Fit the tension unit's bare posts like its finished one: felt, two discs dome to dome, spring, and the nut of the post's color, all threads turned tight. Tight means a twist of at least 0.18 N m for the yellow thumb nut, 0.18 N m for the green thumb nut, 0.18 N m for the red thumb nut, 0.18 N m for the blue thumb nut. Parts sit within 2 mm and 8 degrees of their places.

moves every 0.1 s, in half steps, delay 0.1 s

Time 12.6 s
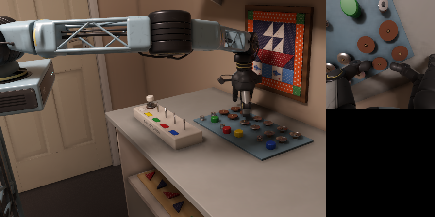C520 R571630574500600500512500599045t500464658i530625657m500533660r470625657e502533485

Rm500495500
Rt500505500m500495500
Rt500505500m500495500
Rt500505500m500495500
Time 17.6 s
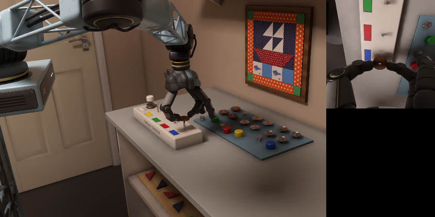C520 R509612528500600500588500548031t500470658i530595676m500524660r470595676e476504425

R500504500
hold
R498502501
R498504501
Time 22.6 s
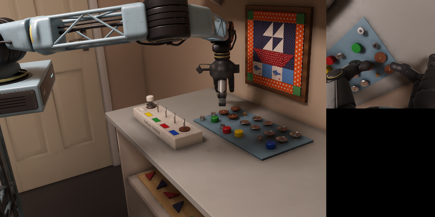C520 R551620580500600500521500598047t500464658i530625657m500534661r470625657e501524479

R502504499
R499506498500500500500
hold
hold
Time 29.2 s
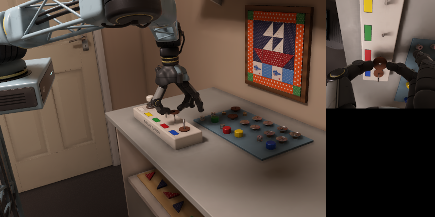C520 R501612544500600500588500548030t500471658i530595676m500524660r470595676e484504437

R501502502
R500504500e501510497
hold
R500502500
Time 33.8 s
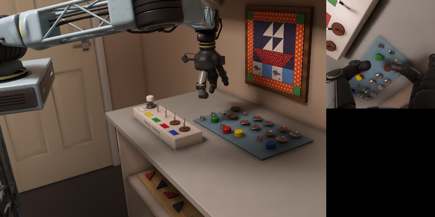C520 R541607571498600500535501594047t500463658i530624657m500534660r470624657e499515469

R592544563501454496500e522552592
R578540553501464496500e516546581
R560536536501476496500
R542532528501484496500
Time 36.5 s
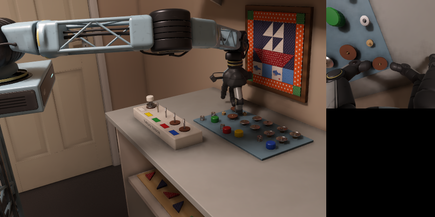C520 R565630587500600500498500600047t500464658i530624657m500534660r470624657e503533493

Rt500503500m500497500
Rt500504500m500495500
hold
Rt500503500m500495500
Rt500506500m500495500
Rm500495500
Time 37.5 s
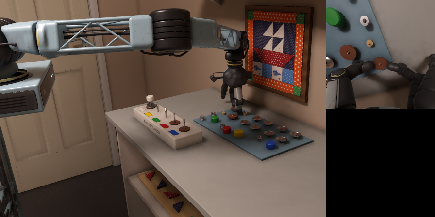C520 R565630587500600500498500600032t500470658i530624657m500526660r470624657e503533493

R500500500i500494505m500496498r500494505
R500496500t500504499i500492506m500495499r500492506
R500492500i500492506m500495499r500492506
R500488500t500505499i500492506m500494498r500492506
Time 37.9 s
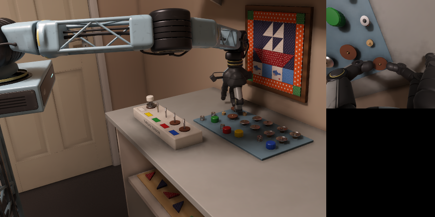C520 R565629587500600500498500600031t500470658i530616663m500524660r470616663e503532493

R497476499t500505498i500492505m500493497r500492505e501490496
R496458499t500506498i500492505m500491497r500492505e501484491
R478442491500506500500i500492505r500492505
R446434479500516500500i500492504r500492504
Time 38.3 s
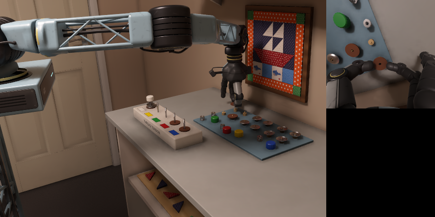C520 R563621586500600500500500600030t500471658i530607669m500524661r470607669e503528490

R414436467500530500500i500492504m500491496r500492504e491446427
R395440461500542500500i500492504r500492504e485448416
R387452458499550503500e481446424
R388462459499556504500e479448431
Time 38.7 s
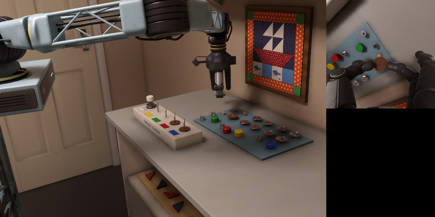C520 R543609579502600500527499596030t500471658i530598674m500524661r470598674e500516473

R388474459499558504500i500497502r500497502e480456437
R390482459501558504500e478462440
R388490459501558502500e478466444
R385494458499558503500e478470451
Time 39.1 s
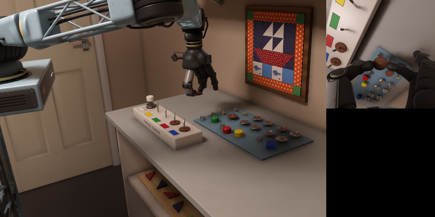C520 R519605570502600500564499576030t500471658i530595676m500524661r470595676e495507460

R388500461499552504500e479470459
R400506464501542504500e480478462
R420512471501532502500e487490469
R441518479499520503500
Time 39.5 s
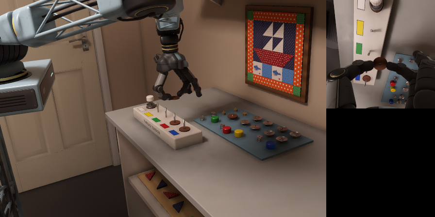C520 R499606563502600500585498552030t500471658i530595676m500524661r470595676e491502452

R464522488499510503500
R481522494499504503500
R492516496501502502500
R497510499
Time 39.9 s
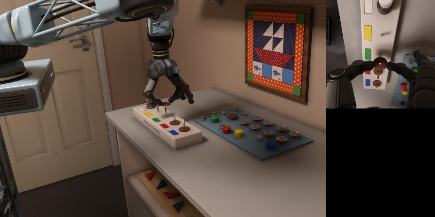C520 R493609561500600500588500548030t500471658i530595676m500524661r470595676e491502452

hold
R500502500
hold
hold
hold
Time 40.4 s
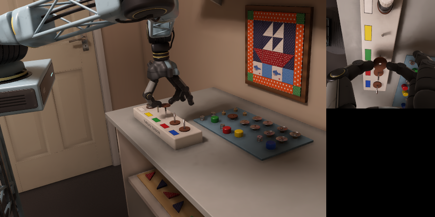C520 R493610561500600500588500548030t500471658i530595676m500524661r470595676e491503452

hold
R498502501
R498506501
R498508501
R500506500
R500504500e502510499
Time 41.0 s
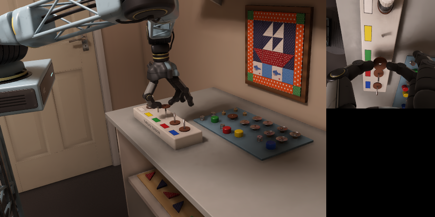C520 R493612561500600500588500548030t500471658i530595676m500524661r470595676e491504452

R500504500
R500504500
hold
R500502500
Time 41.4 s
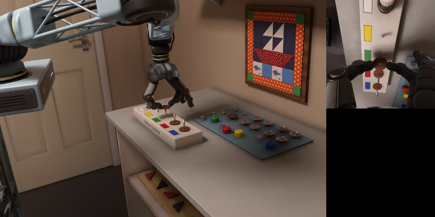C520 R493612561500600500588500548030t500471658i530595676m500524661r470595676e491505452

R500504500
hold
R500502500
R500504500
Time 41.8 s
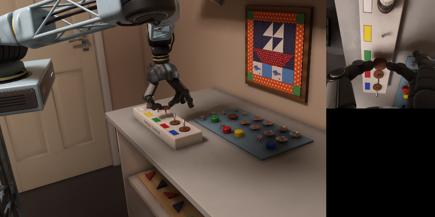C520 R493613561500600500588500548030t500471658i530595676m500524661r470595676e491505452

R500508500
R500510500
R500510500
R500510500
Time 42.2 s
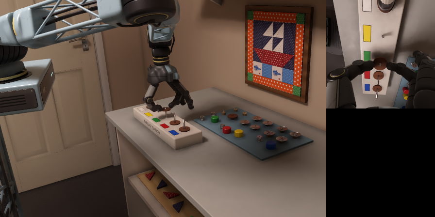C520 R493615561500600500588500548030t500471658i530595676m500524661r470595676e492506452

R500510500
R500510500
R500510500
R500510500
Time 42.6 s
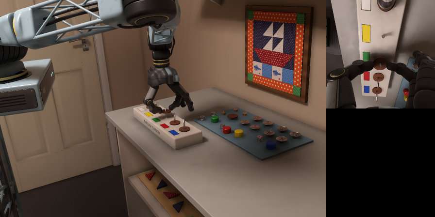C520 R493617561500600500588500548030t500471658i530595676m500524661r470595676e492507453

R500510500i500499500m500490495r500499500e502512499
R500510500e502514499
R500510500
R498510501
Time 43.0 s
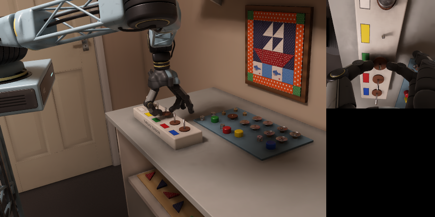C520 R493620561500600500588500548030t500471658i530594676m500524660r470594676e493509453

R498510501
R500510500
R500510500
R500508500
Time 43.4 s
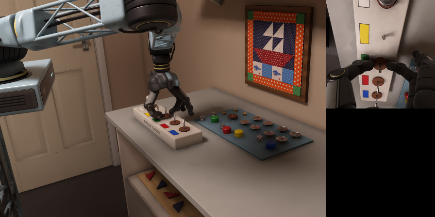C520 R493622561500600500588500548030t500471658i530594676m500524660r470594676e493510453

hold
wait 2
R500498500t500503499m500495497
R500496500t500499500m500499500
Rm500501500
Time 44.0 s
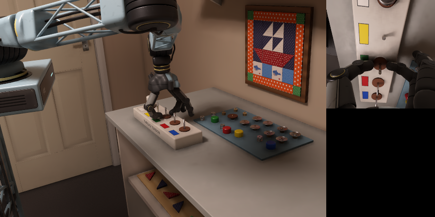C520 R493622561500600500588500548030t500471658i530594676m500524660r470594676e493510453

Rt500499500
Rt500498500i500502499m500503500r500502499
Rt500496500i500514493m500506500r500514493
R499496498t500493500i500520489m500509500r500520489
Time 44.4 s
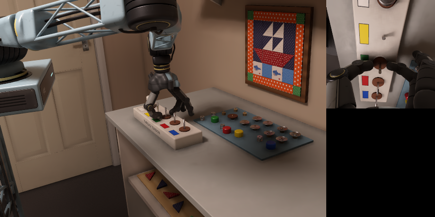C520 R493622561500600500588500548033t500469658i530595676m500526660r470595676e493510453

R499488498
R500470500t500496500i500515490r500515490e495488493
R503450501i500512491r500512491e492478490
R516436503i500510492r500510492e489464493
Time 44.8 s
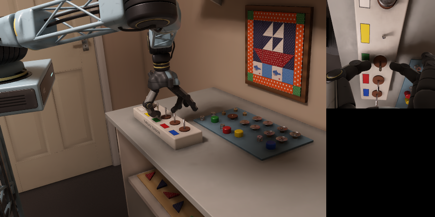C520 R493617561500600500588500548047t500464658i530616664m500534660r470616664e492507452

R536432504500498500500e490464495
R572448506498494501500e497480503
R603470510498490501500i500502499r500502499e507502513
R621490512500488500500e512516521
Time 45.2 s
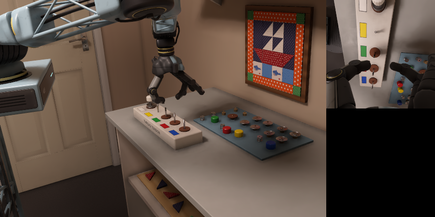C520 R504605562500600500586500551047t500463658i530624658m500534660r470624658e491503453

R626500512500488500500e515524524
R627508510500486500500e518530534
R626516512499486498500e520534539
R619526513501486497500e520536544
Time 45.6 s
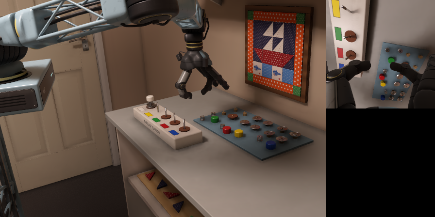C520 R530605564499600500581501559047t500463658i530625657m500534660r470625657e495509460

R612536509501488497500e521542546
R594544507501492496500e516540539
R570546507501494496500e515540535
R546542505
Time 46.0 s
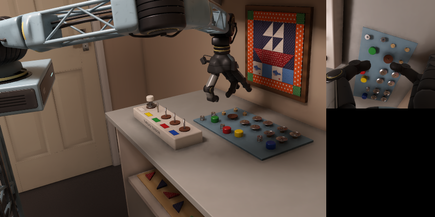C520 R552613566499600500576501565047t500463658i530625657m500534660r470625657e499518468

R530536502
R518528502
R509520501499498498500
R503512501
